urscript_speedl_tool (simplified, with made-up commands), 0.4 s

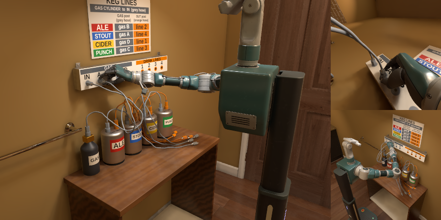R -299 274 1258, -94 35 -3, -29 -82 -50, 8, tips 19 32 123, 16 65 125, 6 45 63, -10 43 56, -22 42 51. Base. Camera 727, 0 32 95, 100 -1 0

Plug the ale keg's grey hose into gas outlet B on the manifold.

speedl(in_tool([0.025, -0.007, -0.105, 0.13, -0.05, 0.06]), a=5)
rq_move(224)
set_thumb([-0.006, -0.008, 0.003])
set_index([-0.002, -0.001, 0.000])
set_middle([0.000, -0.003, 0.017])
set_ring([0.000, -0.005, 0.015])
set_little([0.003, -0.005, 0.012])
set_base([-0.001, 0.000, 0.001])
